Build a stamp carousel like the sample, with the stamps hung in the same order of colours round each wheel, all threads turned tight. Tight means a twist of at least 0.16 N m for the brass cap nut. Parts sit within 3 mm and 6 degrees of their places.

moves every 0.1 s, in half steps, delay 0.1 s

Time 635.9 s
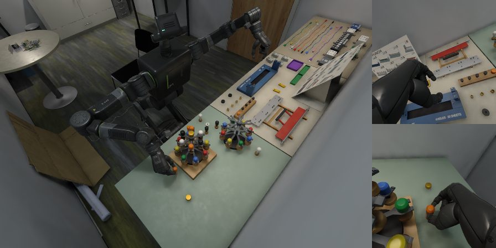C552 R471701339543590506514500401007t515531624i516563625m506544568r490540561l479540555e369659378 L596657489488598483419500558019t515477625i515429626m506457574r490459566l479461560e563654573

R546396482t501509498m500500497l500500498
R574408472t501510497i501490497m500500497r500501497l500500498
R590418464t501511497m500500497l500501498
R598424471i502489497
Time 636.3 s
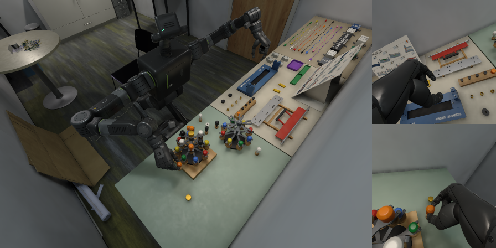C552 R482683334543590506514500401007t515531624i515563625m506544565r490541557l479540552e380650370 L596657489488598483419500558019t515477625i515429626m506457574r490459566l479461560e563654573

R601428482m500501498r499501499
R600436509
R597446539e591442479
R589458571i501489497r500502499l500501499e584442488
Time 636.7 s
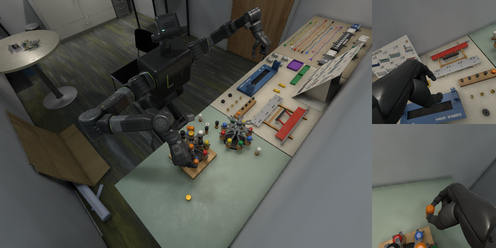C552 R502671335543590507514501401008t515531624i516563625m506545563r490542557l479541551e399638363 L596657489488598484419500558019t515477625i515429626m506457574r490459566l479461560e563654573

R579468590e575446495
R568478601
R563482607501500498500
R559484609
